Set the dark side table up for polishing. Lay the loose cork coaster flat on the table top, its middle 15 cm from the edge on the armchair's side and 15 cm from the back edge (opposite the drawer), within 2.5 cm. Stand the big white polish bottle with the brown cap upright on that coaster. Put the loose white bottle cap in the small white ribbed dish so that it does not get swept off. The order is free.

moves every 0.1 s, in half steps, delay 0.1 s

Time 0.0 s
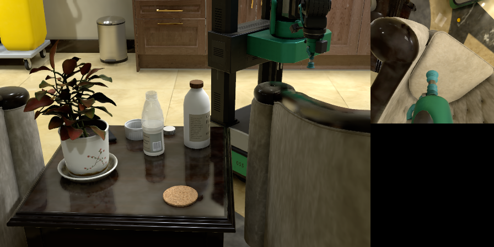C525 R598615595500600500575500566040e600571619

hold
R490498494
R472494482
R450490469
R428488457
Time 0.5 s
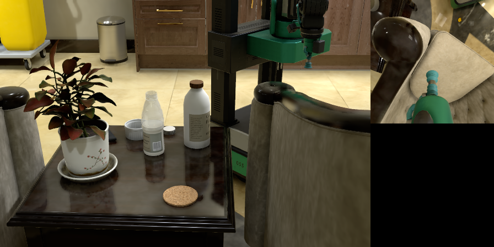C525 R594614593500600500575500566040e598571618

R413486453
R403486453
R398488455
R396494455
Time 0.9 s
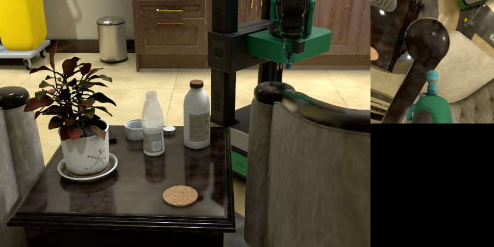C525 R575611583500600500575500566040e583568608

R401506453
R403520449
R411534447
R415544447
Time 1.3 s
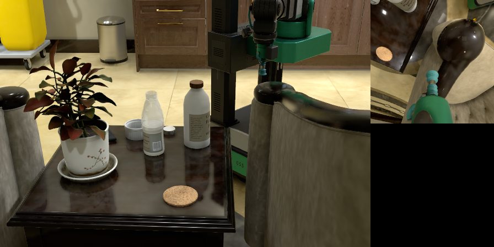C525 R554614573500600500575500566040e564569597

R421552445
R423556443
R425560443
R429562443
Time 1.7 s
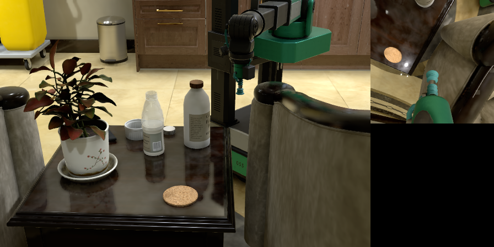C525 R537625561500600500575500566040e548578585

R431564443
R431566441
R433568443
R433570441
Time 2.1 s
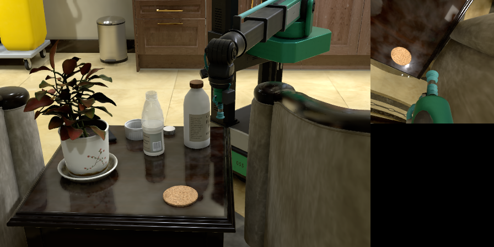C525 R522639549500600500575500566040e534589573

R433572443
R435572441
R439572443
R439572443
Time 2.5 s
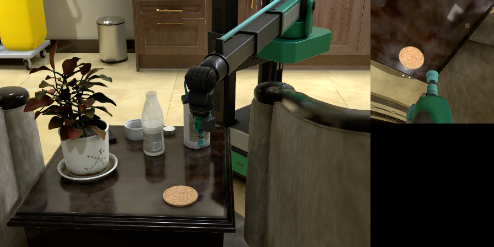C525 R508654536500600500575500566040e521603560

R445570449
R450564455
R464552466
R474538474
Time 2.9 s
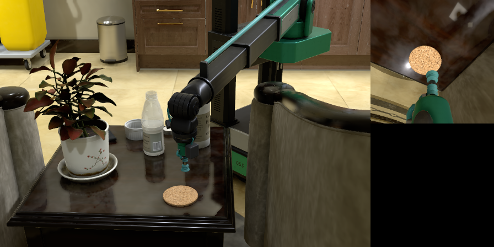C525 R497668526500600500575500566040e510616549

R484528484
R492516494
R498508498
hold
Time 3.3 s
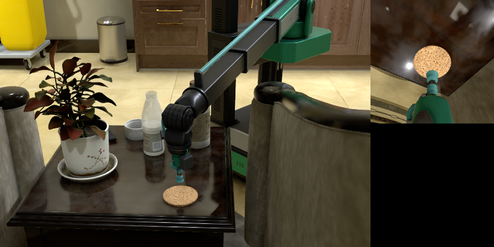C525 R494673524500600500575500566040e506622545

hold
hold
R500514500
R500532500
R500542500
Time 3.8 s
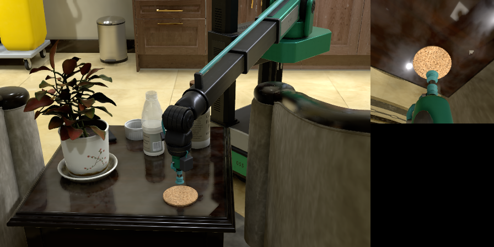C525 R494675523500600500575500566040e506623545

R502540500
R502534500
R500524500
R500512500
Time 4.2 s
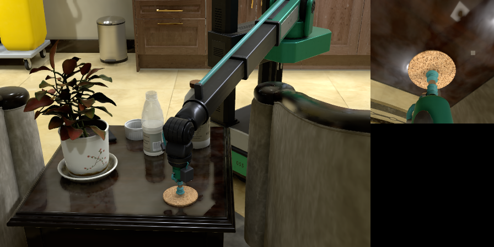C525 R494683523500600500575500566040e506631545

R500506500
hold
R500500500500500500460
R500500500
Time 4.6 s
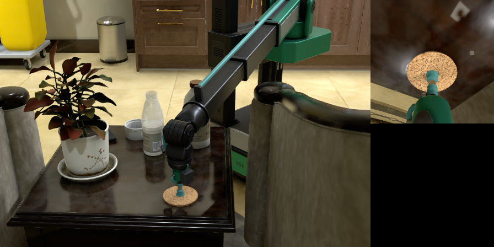C525 R494685523500600500575500566040e506632545

hold
hold
hold
hold
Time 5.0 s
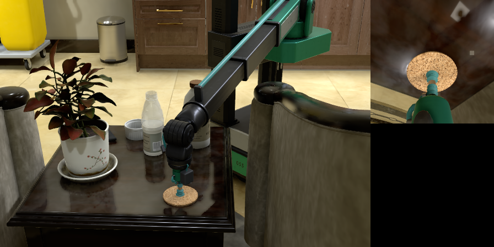C525 R494685523500600500575500566000e506632545

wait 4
R500502500
R500504500
R500504500
hold
hold
R500490500
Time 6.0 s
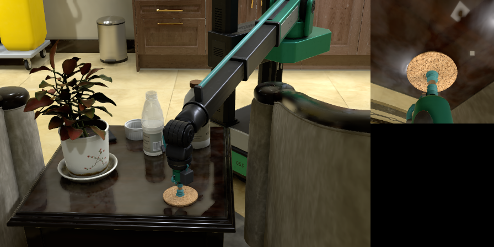C525 R494685523500600500575500566000e506633545

R500478500
R500464500
R500462500
R500474500
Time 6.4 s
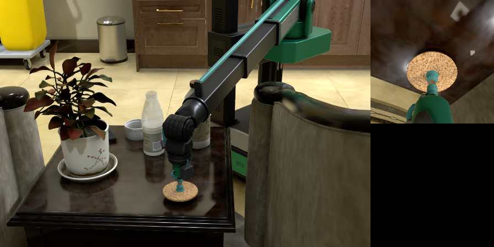C525 R494680523500600500575500566000e506629545

hold
hold
R500498514
R500498528
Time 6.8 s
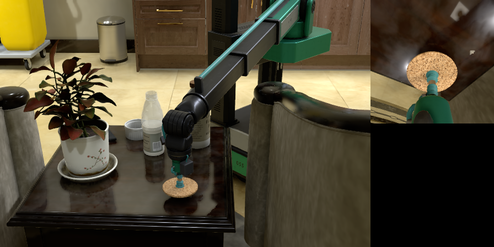C525 R494677524500600500575500566000e506626545

R500506540
R502516542
R500526530
R500532514
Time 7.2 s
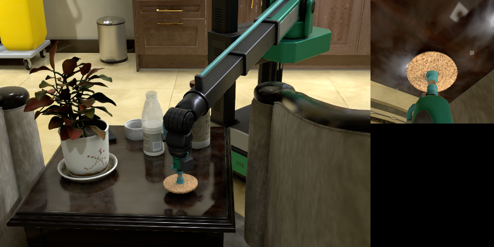C525 R495679532500600500575500566000e506627552

R500528504
R500518502500500500530
R500510500
hold
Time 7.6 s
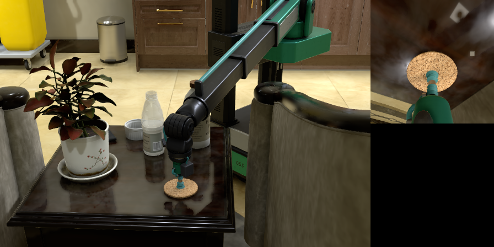C525 R494684533500600500575500566000e506632554

hold
R500500500
hold
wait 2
R500480502
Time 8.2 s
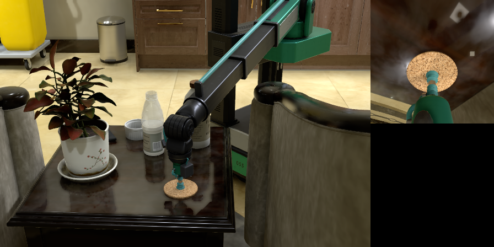C525 R494685533500600500575500566040e506633554

R500458504
R504434518
R508420536
R511414556
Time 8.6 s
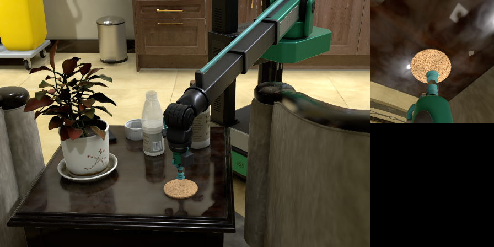C525 R495675535500600500575500566040e507625556

R513416566
R515416572
R515416574
R513420572
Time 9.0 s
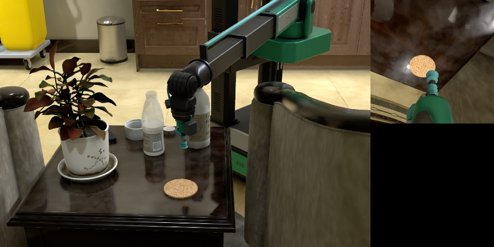C525 R498657549500600500575500566040e510609569

R513416574
R513416572
R513414572
R513414570
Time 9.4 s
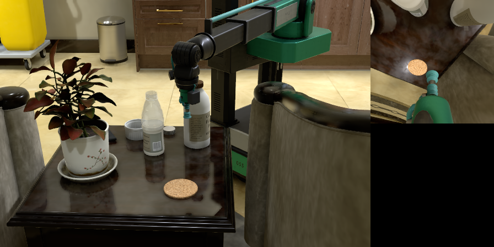C525 R500639564500600500575500566040e513594584

R513418570
R513420574
R513424578
R515436586
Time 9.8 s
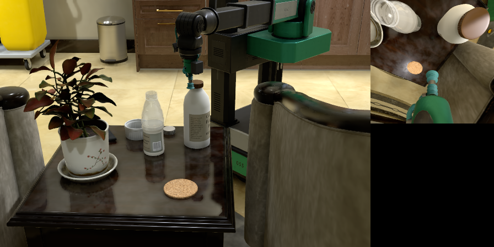C525 R503622580500600500575500566040e516578599

R517452588
R515478586
R513502574
R511520556
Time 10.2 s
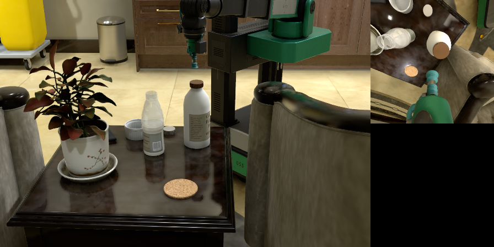C525 R506614598500600500575500566040e520570616

R508524536
R502520518
R500512508
hold
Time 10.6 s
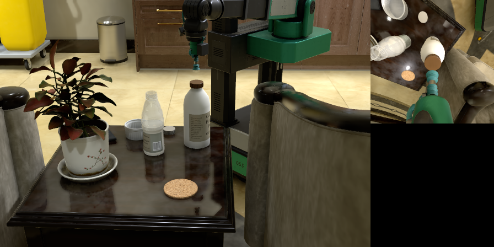C525 R508618605500600500575500566040e522573625

R500502500
hold
hold
R502516498
R502532500
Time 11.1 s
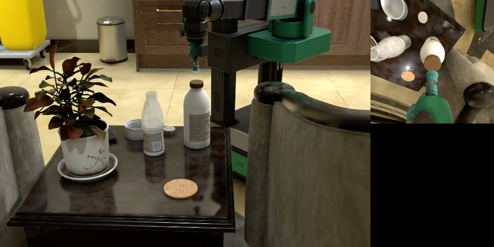C525 R508619605500600500575500566040e522574625

R500540500
R500540500
R500530500
R500522500
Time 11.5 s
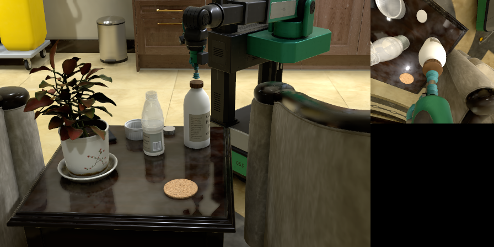C525 R508626605500600500575500566040e522581625

R500514500
R500508500
hold
R500502500500500500460
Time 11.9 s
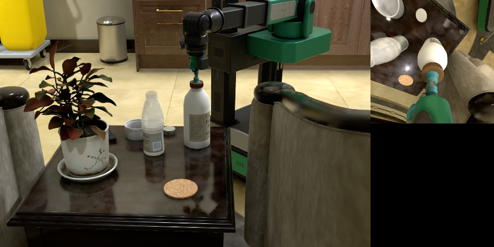C525 R508630605500600500575500566040e522583625

hold
hold
hold
hold
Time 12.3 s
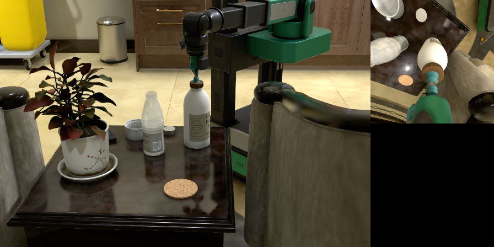C525 R508630605500600500575500566000e522583625

hold
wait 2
R500490500
R500480500
R500468500
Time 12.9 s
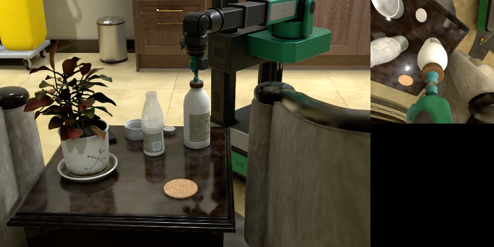C525 R508630604500600500575500566000e522583625

R502464500
R500472500
R500484500
hold
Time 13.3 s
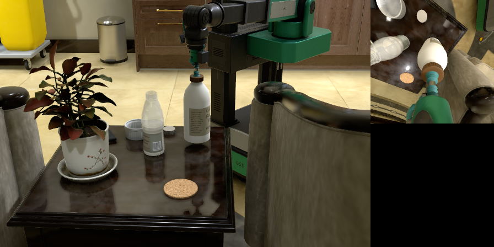C525 R508624604500600500575500566000e522578625

hold
R498496490
R496496478
R494496464
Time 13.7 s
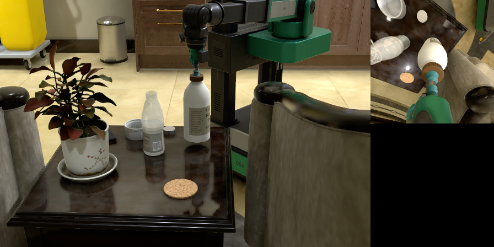C525 R508624604500600500575500566000e522578624

R492498456
R489500442
R487500432
R485496422
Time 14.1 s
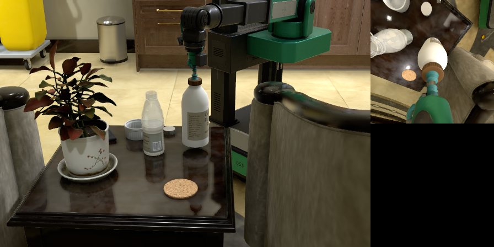C525 R506624595500600500575500566000e520579615

R483492416
R483490414
R485490416
R485490416
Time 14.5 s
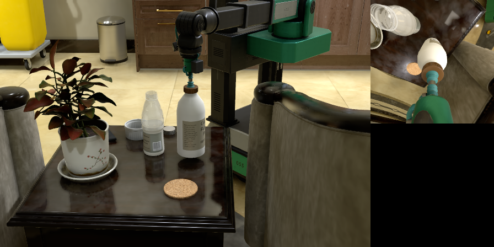C525 R503624577500600500575500566000e516578599

R485488414
R483490412
R485492414
R485494418
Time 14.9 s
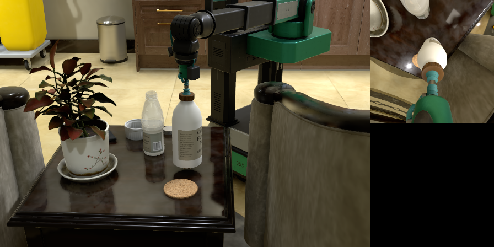C525 R499623559500600500575500566000e512577581

R487496420
R487498426
R489498432
R489498442
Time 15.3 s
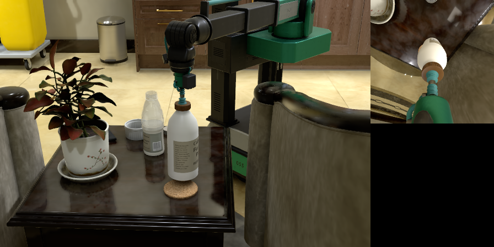C525 R497623543500600500575500566000e509577564

R491500454
R494508470
R498514486
R498516496
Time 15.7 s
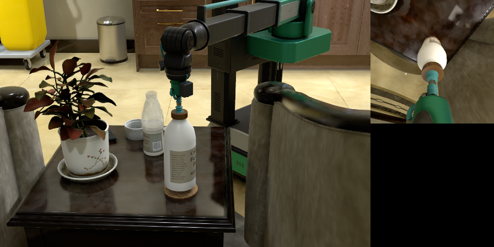C525 R495625532500600500575500566000e507579555

R498514502500500500530
R500508504
R500508502
hold
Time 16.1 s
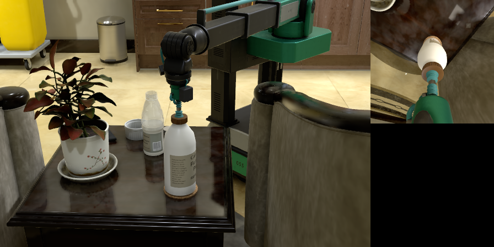C525 R495627532500600500575500566000e507581554

hold
hold
hold
hold
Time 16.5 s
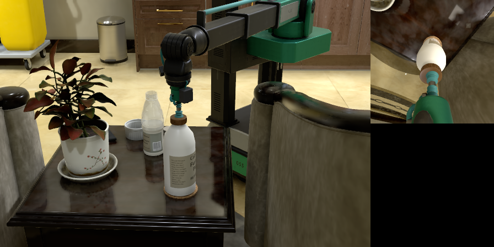C525 R495628532500600500575500566040e507582554

R500484506
R498470518
R493470548
R491482578
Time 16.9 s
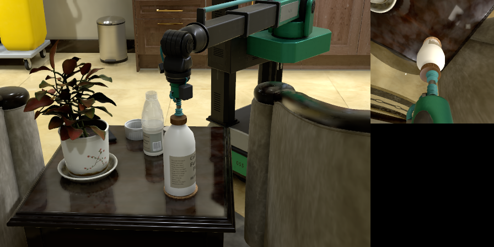C525 R494625533500600500575500566040e506579555

R491496598
R491504604
R489510606
R489514608
